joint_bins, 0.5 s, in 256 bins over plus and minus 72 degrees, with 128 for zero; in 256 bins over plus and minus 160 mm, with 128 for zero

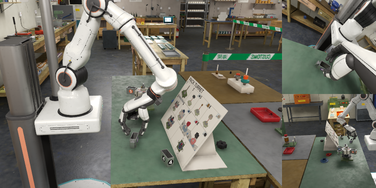R joints 22 20 120 -29 92 151, 345 -146 927, 0 0 -100, -95 32 0, 40, tips 21 36 177, 34 96 178, 9 97 178, -14 57 94, -30 55 84. Torso joints 569. Base. Camera 269 -1055 1489, 11 92 -38, 99 -11 1

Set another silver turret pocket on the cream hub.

128 134 128 131 121 131 52 129 132 127 128 126 127 128 126 128 128 128 127 128 128 128 128 128 128 128
